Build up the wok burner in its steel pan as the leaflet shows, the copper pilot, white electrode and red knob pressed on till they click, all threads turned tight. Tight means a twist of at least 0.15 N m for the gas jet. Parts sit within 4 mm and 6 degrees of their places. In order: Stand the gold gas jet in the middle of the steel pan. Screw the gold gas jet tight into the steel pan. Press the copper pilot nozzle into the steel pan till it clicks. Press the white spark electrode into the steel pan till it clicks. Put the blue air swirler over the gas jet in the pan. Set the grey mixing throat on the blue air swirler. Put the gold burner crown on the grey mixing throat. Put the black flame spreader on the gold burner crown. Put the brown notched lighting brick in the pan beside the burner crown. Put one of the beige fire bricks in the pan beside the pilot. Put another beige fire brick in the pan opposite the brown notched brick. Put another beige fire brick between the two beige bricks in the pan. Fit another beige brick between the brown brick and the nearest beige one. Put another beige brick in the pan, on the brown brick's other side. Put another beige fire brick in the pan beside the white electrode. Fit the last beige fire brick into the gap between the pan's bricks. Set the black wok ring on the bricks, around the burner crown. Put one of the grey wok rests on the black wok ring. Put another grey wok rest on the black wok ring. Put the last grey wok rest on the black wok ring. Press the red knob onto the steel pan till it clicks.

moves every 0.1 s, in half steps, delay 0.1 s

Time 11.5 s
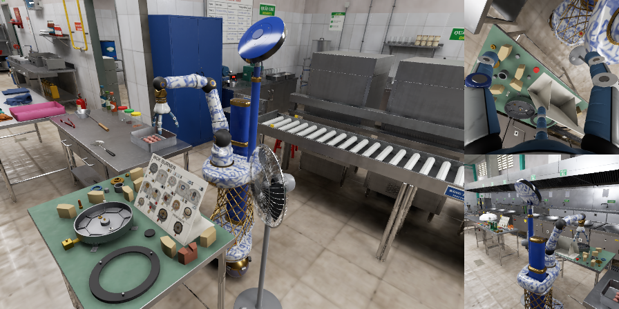C525 R402629614500600500586501449142t500418647i571541647m429541647e463578666

hold
R500494500
R500482500e500482500
R500466500e500464500
R500454500e500454500
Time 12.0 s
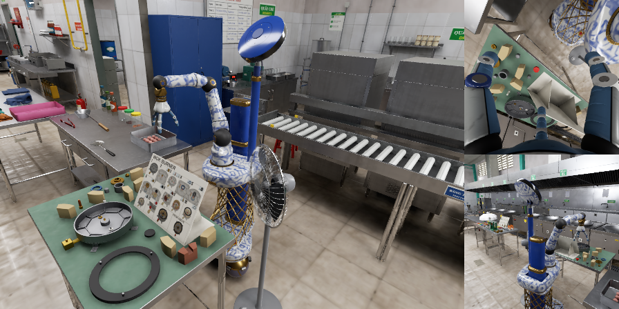C525 R402626614500600500586501449142t500418647i571541647m429541647e463576666

R500446500e500456498
R500450500e500456498
R500456500e500458500
R500456500e500456500
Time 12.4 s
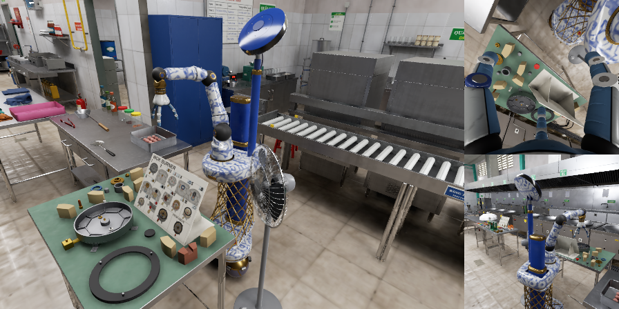C525 R402616614500600500586501449142t500418647i571541647m429541647e464567666

R500456500e500456500
R500460500e500456500
R500472500e500458502
R500486500e500476502
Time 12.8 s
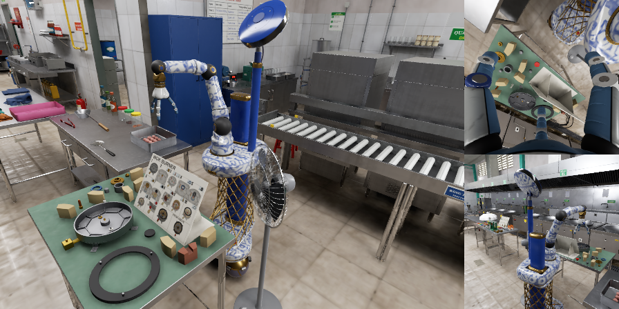C525 R402607614500600500586501449142t500418647i571541647m429541647e464558666

R500496500
hold
hold
hold
hold
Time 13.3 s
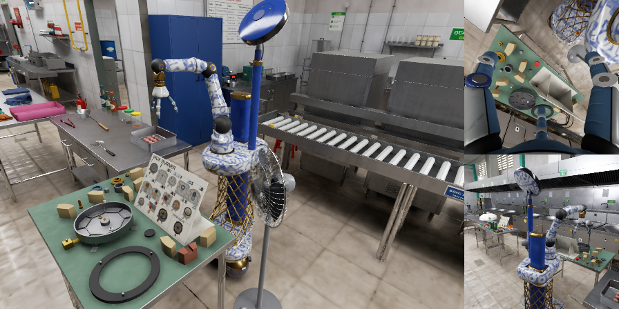C525 R402606614500600500586501449142t500418647i571541647m429541647e464555666

B499501499
B497501497
B495502495
B494504493
B492505491
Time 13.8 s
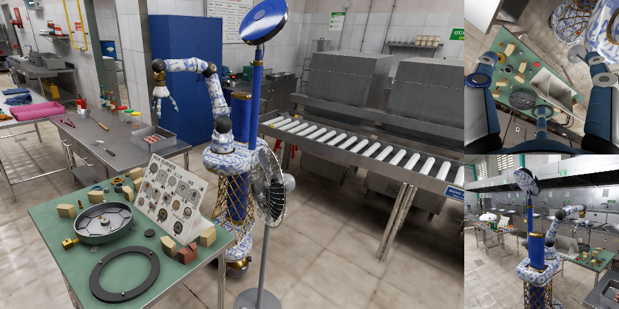C525 R403606615500600500586501448142t500418647i571541647m429541647e465555667

B490506489
B487507487
B485509484
B484510482
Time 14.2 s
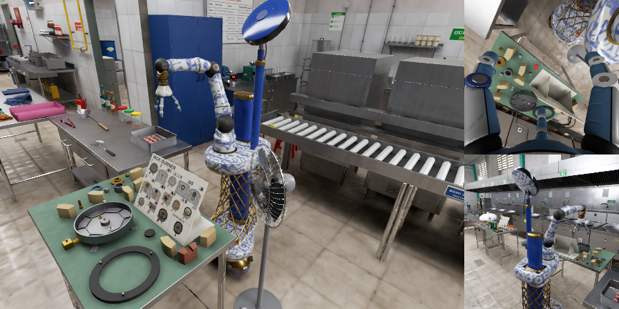C525 R405606619500600500584501446142t500418647i571541647m429541647e469555670

B483510480
B480511478
B478513476
B476514475
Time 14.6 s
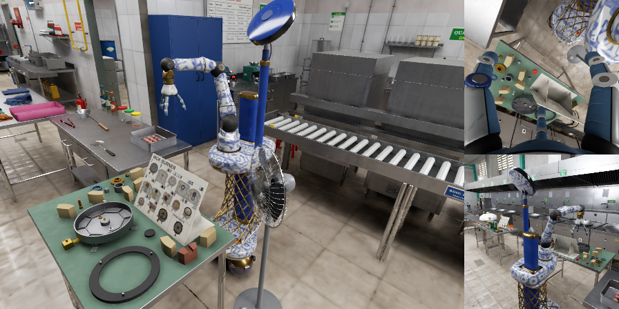C525 R411606629500600500581501441142t500418647i571541647m429541647e478555676

B475515473
B473516471
B472517469
B470518467
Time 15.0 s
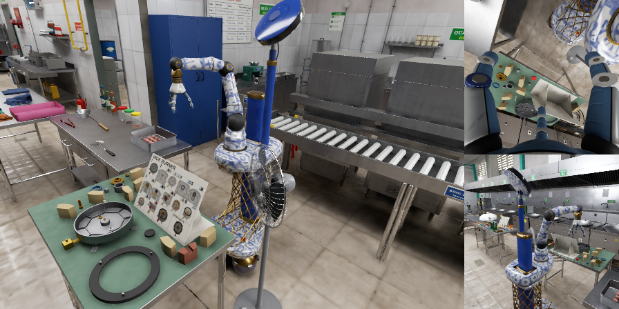C525 R421606642500600500576501435142t500418647i571541647m429541647e491555683

B469519465
B467520464
B465521462
B464522460
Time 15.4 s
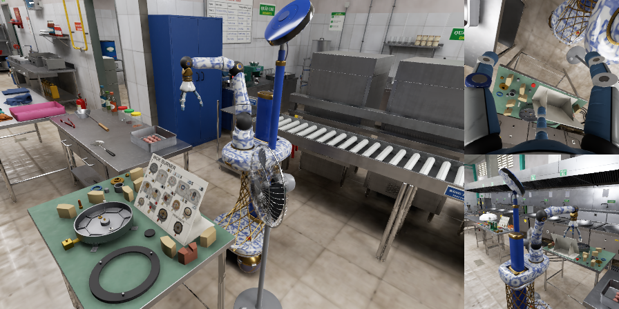C525 R434606656500600500569500428142t500418647i571541647m429541647e508555690

B463523458
B462524457
B460525456
B458526454
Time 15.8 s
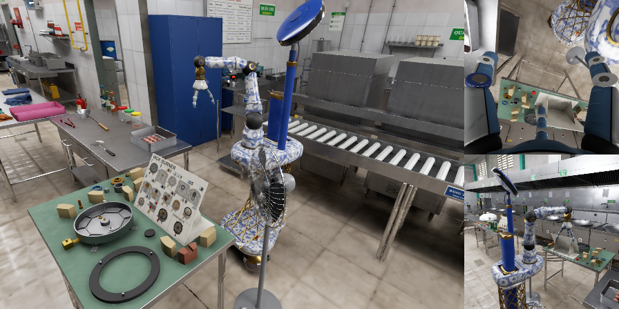C525 R452606671500600500560501420142t500418647i571541647m429541647e529555696

B457526453
B456527451
B456528451
B454529449
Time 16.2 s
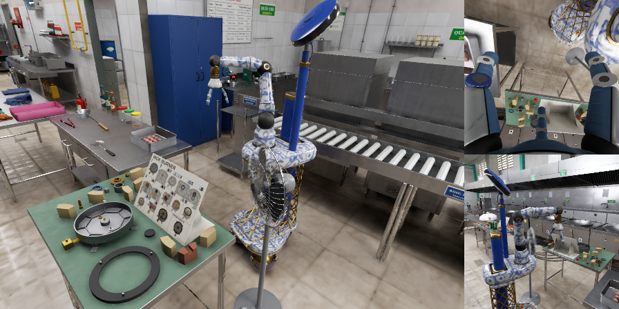C525 R474606687500600500548501412142t500418647i571541647m429541647e554555700

B454529449
B452530447
B452530447
B451530446
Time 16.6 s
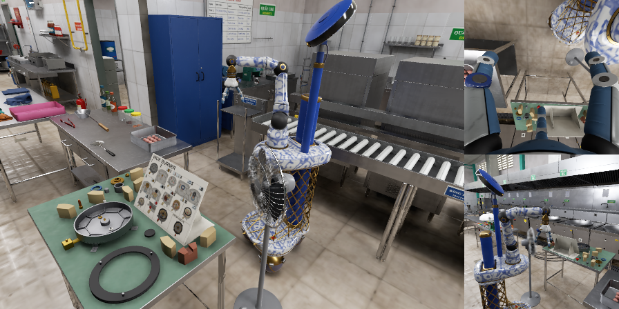C525 R501606699500600500534500406142t500418647i571541647m429541647e582555700

B450531444
B450532444
B449533444
B449532443
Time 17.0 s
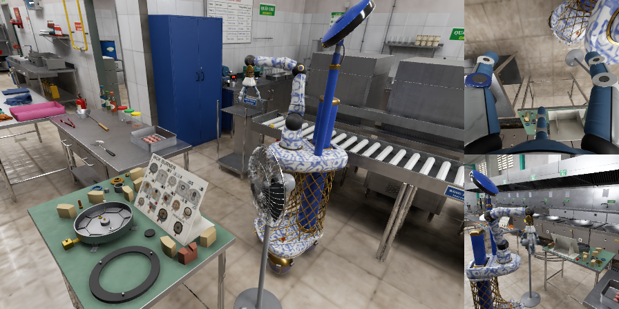C525 R531606708500600500519500402142t500418647i571541647m429541647e611555696

B449532443
B448533442
B448533442
B447534440
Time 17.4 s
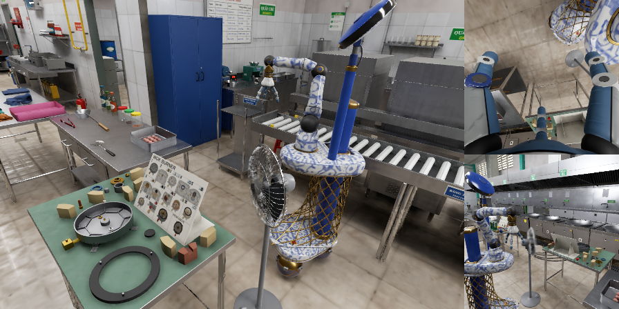C525 R564606712500600500502500400142t500418647i571541647m429541647e641555687

B447534440
B447534442
B446534441
B447534441
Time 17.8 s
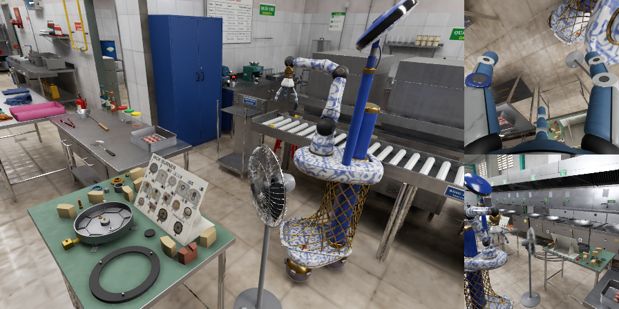C525 R597606710500600500484500401142t500418647i571541647m429541647e669555672

B448533441
B448533441
B447533441
B448533442
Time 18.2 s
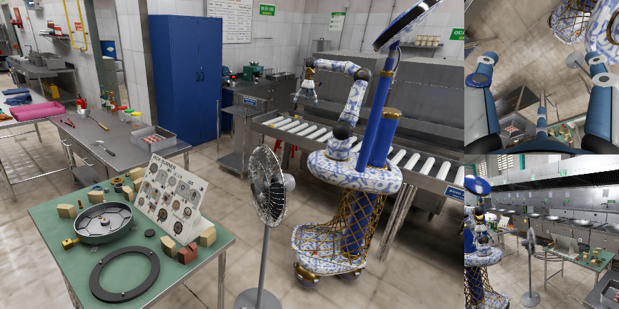C525 R630606703500600500467500405142t500418647i571541647m429541647e694555653

B448533442
B449533443
B448533443
B449532443
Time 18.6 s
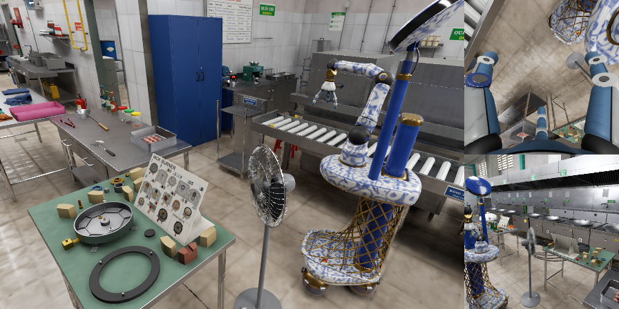C525 R661606690500600500452500412142t500418647i571541647m429541647e715555630

B451531445
B450532445
B451531446
B452530446
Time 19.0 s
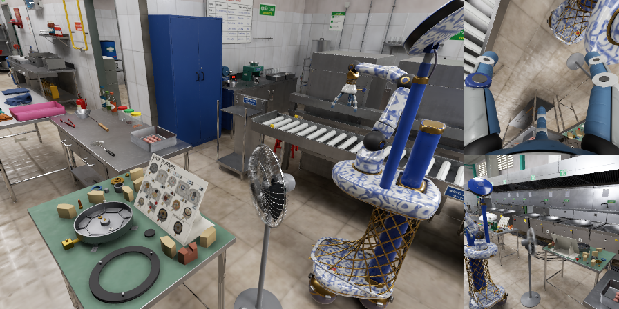C525 R688606673500600500438500421142t500418647i571541647m429541647e732555605

B453529448
B454529449
B455528450
B456528451
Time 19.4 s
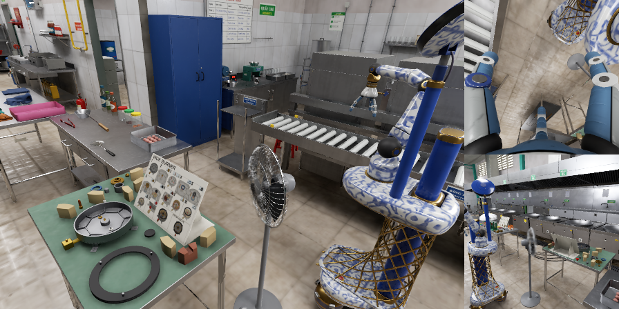C525 R711606653500600500427500432142t500418647i571541647m429541647e743555579

B457526453
B458526454
B460525455
B461525456
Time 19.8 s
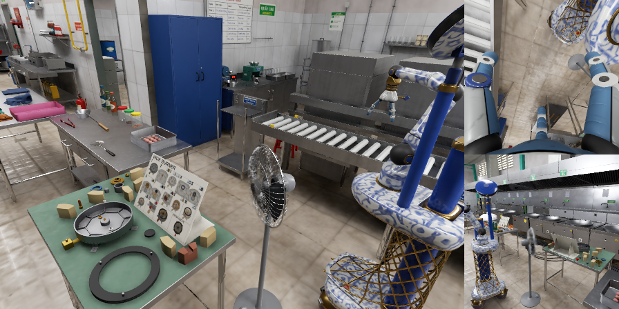C525 R728606632500600500418501443142t500418647i571541647m429541647e750555554

B462523458
B463522460
B465521461
B466521463
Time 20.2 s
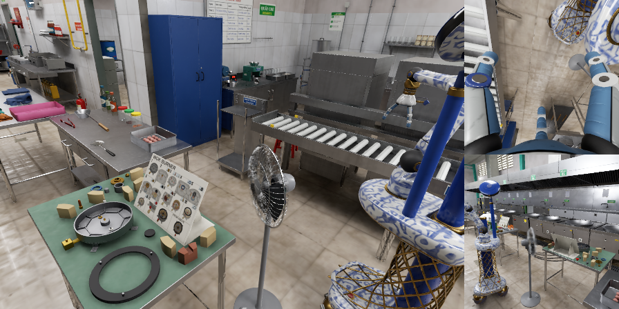C525 R741606611500600500412501453142t500418647i571541647m429541647e753555531

B468520465
B470518467
B471517467
B472516470
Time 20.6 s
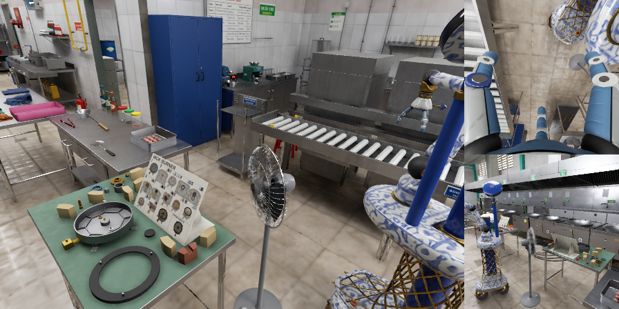C525 R750606593501600500407501463142t500418647i571541647m429541647e754555512

B474516472
B476515473
B478514475
B480512478
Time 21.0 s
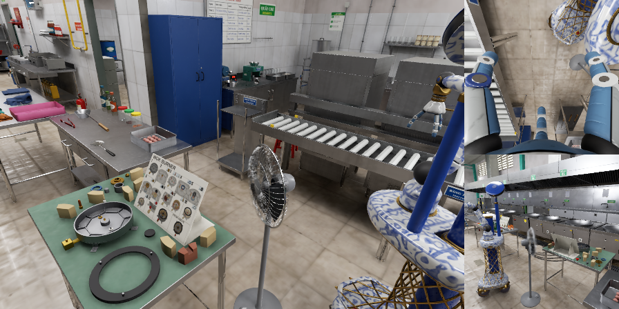C525 R756606577501600500404501471142t500418647i571541647m429541647e753555496

B481511479
B483510481
B485509484
B486507486
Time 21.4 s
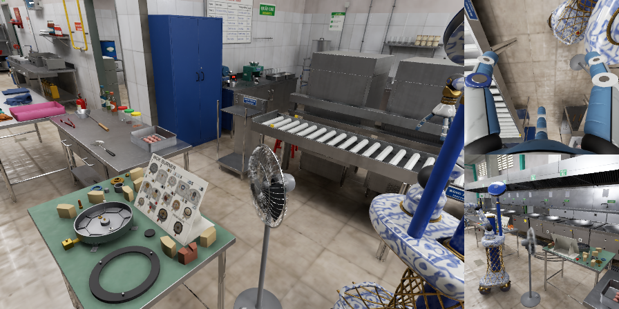C525 R759606566501600500403501477142t500418647i571541647m429541647e751555485

B488506488
B491506490
B493505491
B494503494
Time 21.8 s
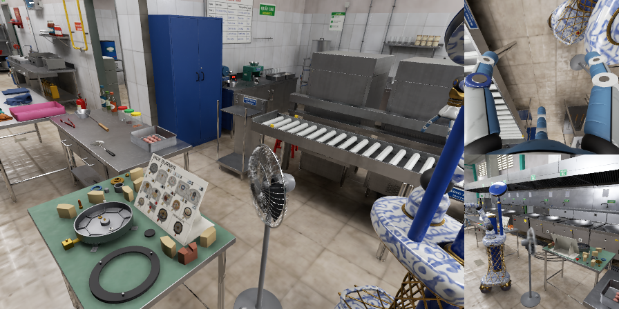C525 R761606559500600500402501481142t500418647i571541647m429541647e750555479

B496502496
hold
B499501499
B499502500
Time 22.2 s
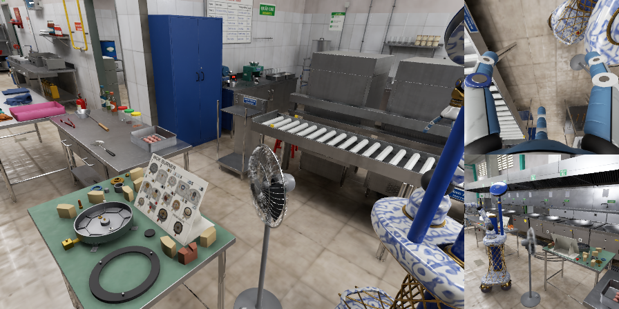C525 R761606556501600500402501482142t500418647i571541647m429541647e749555476

B498504500
B497507500
B496509500
B495511500
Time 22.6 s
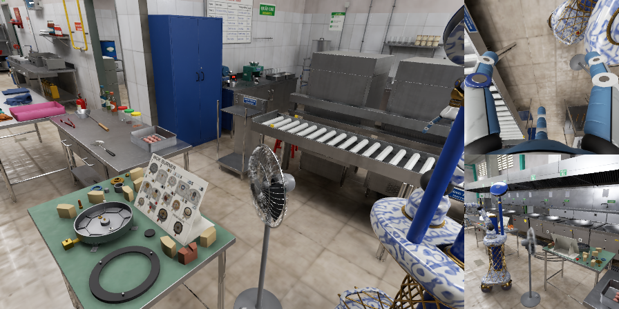C525 R760606555501600500402500482142t500418647i571541647m429541647e747555475

B494513499
B493516499
B492518499
B491520500
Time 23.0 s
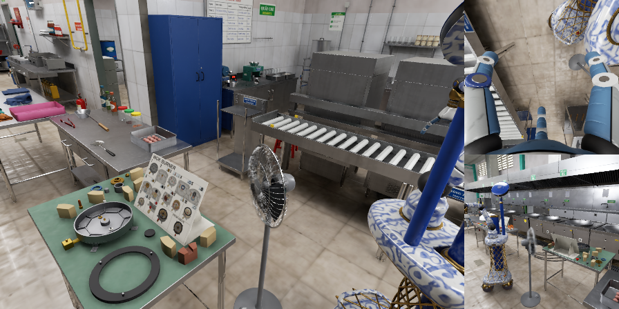C525 R755606552501600500402501482142t500418647i571541647m429541647e743555472

B490521499
R500500500 B489523499
B489526499
B488528499
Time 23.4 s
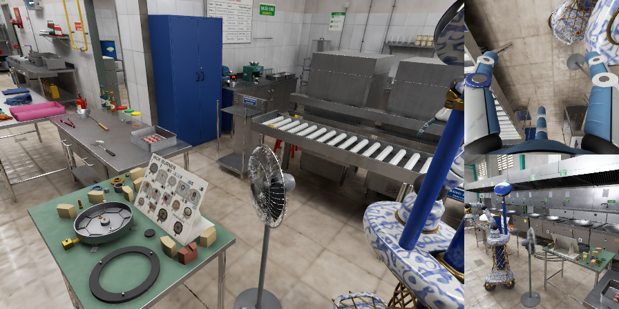C525 R747606546501600500402501482142t500418647i571541647m429541647e735555466

B487529499
B486530499
B485532499
B484534499
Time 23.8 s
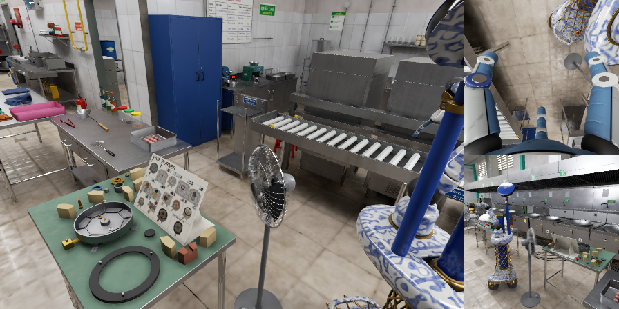C525 R737606538501600500402501483142t500418647i571541647m429541647e724555458

B483537498
B484537498
B483538499
B482539499
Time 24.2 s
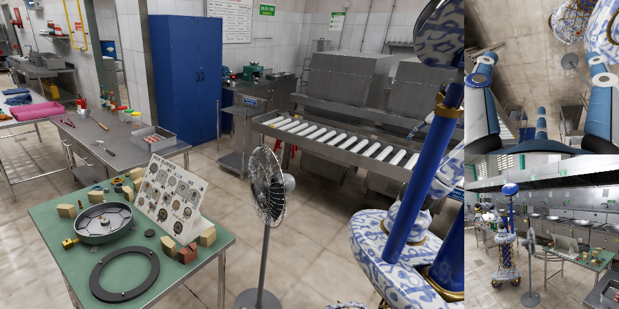C525 R723606528501600500401501483142t500418647i571541647m429541647e710555449

B481542498
B481543498
B480543498
B480544499
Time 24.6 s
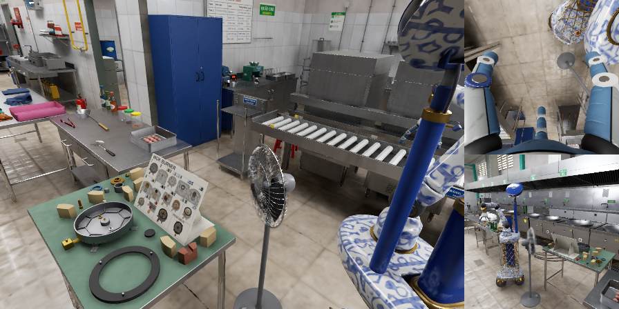C525 R708606518501600500401501484142t500418647i571541647m429541647e694555438

B479546499
B479546498
B479547498
B479547498
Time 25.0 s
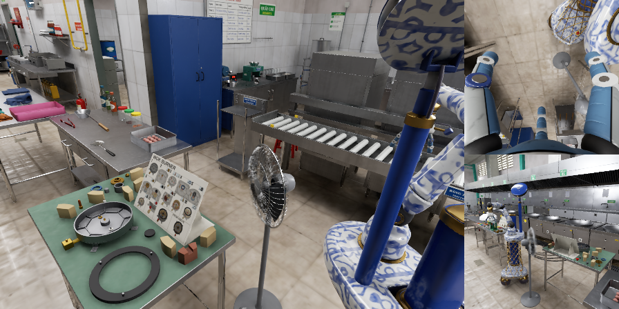C525 R691606506501600500401501484142t500418647i571541647m429541647e677555426

B478549498
B478549498
B478548498
B477549498
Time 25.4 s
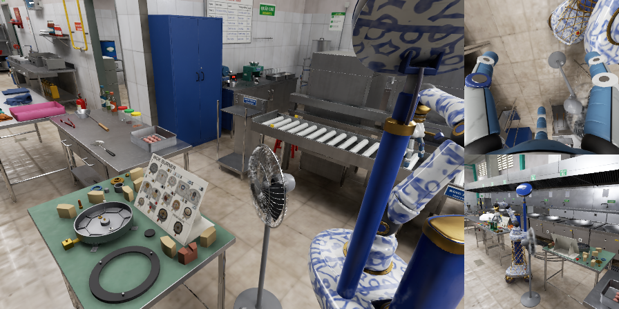C525 R673606493501600500401501485142t500418647i571541647m429541647e659555414

B477549498
B478550498
B478550498
B478549498
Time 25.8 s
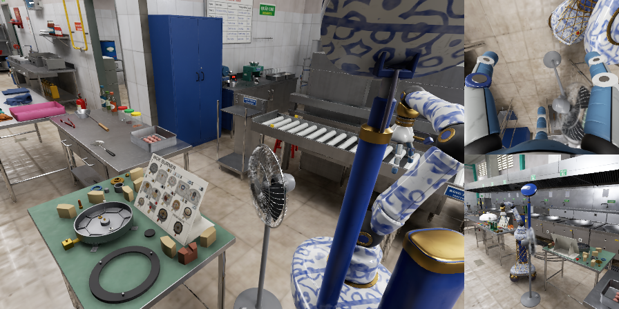C525 R655606480501600500401501485142t500418647i571541647m429541647e640555401

B478549499
B478548499
B478548498
B478547498
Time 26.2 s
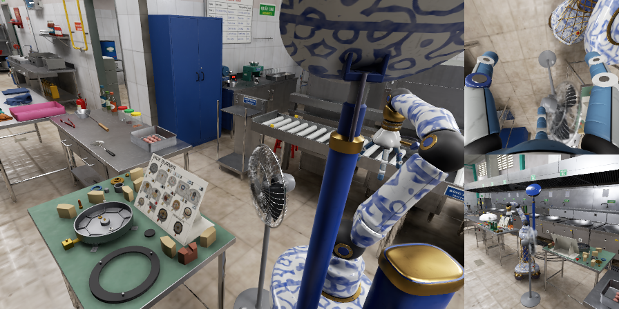C525 R636606468501600500401501486142t500418647i571541647m429541647e621555388

B479547498
B479546498
B479546498
B480543499
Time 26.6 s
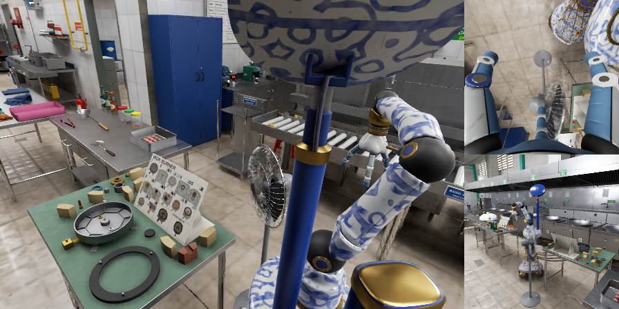C525 R618606456501600500401501486142t500418647i571541647m429541647e602555376

B481543498
B481543498
B481541498
B482540499
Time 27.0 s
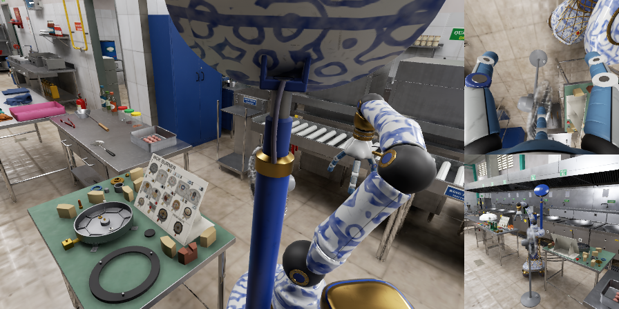C525 R602606445501600500401501487142t500418647i571541647m429541647e586555366

B483539499
B483537499
B483535498
B484534498
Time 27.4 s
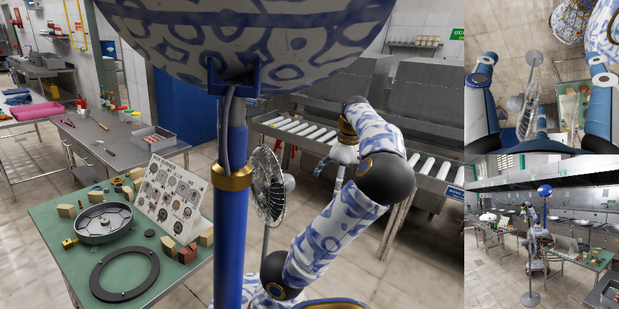C525 R587606435501600500401501487142t500418647i571541647m429541647e571555356

B486533499
B486531499
B487529499
B487527499
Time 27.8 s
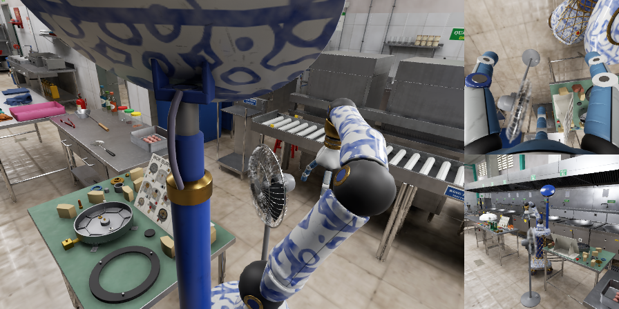C525 R574606427501600500401501487142t500418647i571541647m429541647e558555348

B489525499
B489524499
B491521499
B491519499
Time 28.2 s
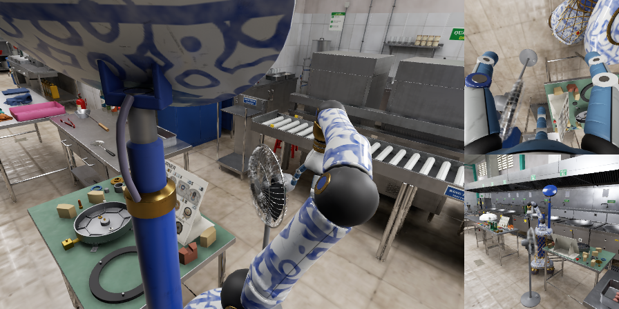C525 R564606420501600500401501488142t500418647i571541647m429541647e548555341

B492517500
B493516500
B494513499
B495511499
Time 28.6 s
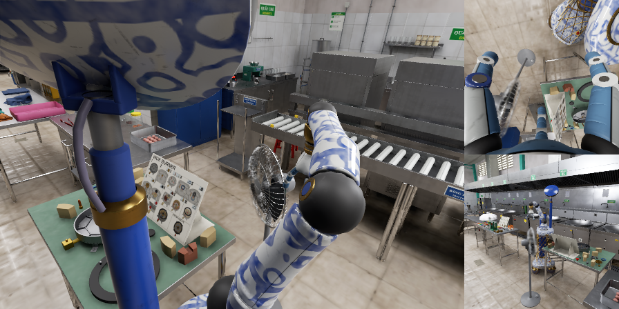C525 R558606416501600500401501488142t500418647i571541647m429541647e541555337

B496509500
B497507500
B498504500
hold
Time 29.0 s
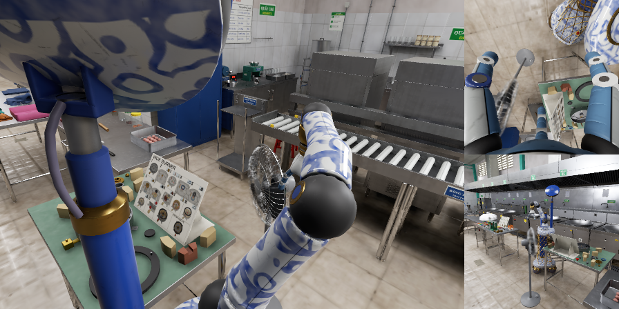C525 R554606414501600500401501488142t500418647i571541647m429541647e537555335

hold
hold
B500501500
B499504498
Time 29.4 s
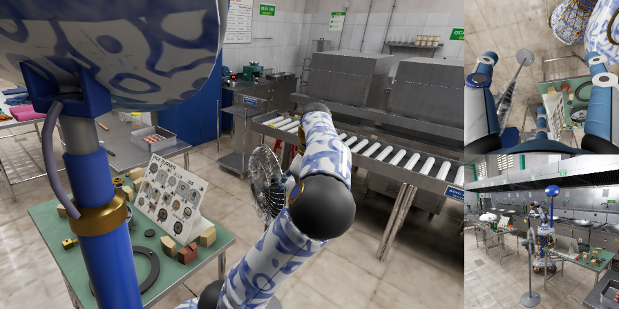C525 R554606413501600500401501488142t500418647i571541647m429541647e537555334

B498507497
B497510495
B496514493
B495518491
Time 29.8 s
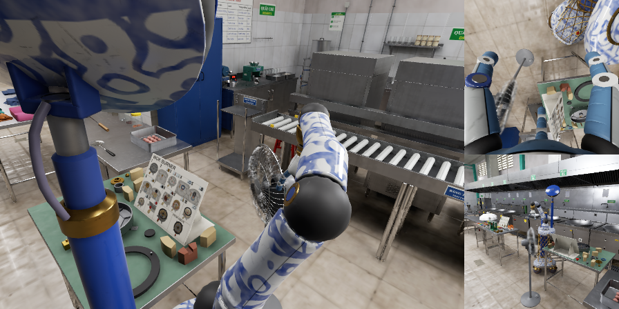C525 R552606412501600500401501489142t500418647i571541647m429541647e534555333

B495522490
B494525489
B493528487
B492531486
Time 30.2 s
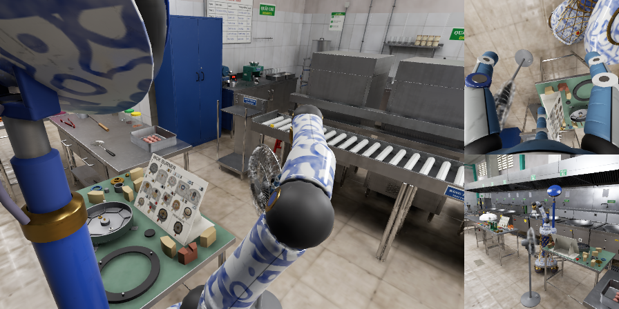C525 R546606407501600500400500492142t500418647i571541647m429541647e526555329

B491534484
B491537483
B490540482
B490542481
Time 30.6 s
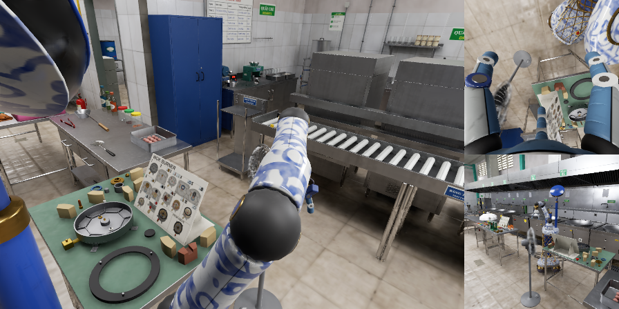C525 R536606400501600500400501496142t500418647i571541647m429541647e512555323

B489543480
B489546479
B488548478
B488550477
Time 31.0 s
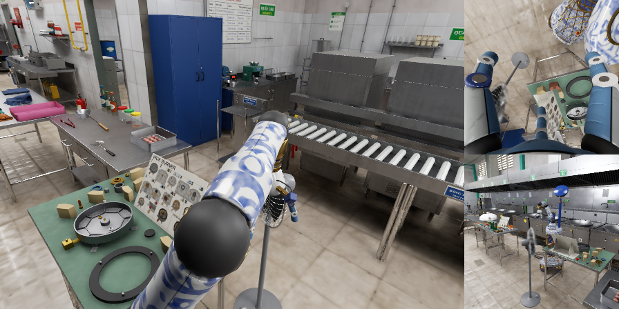C525 R522606391500600500400500502142t500418647i571541647m429541647e494555315

B488549477
B488551476
B487553476
B487553476
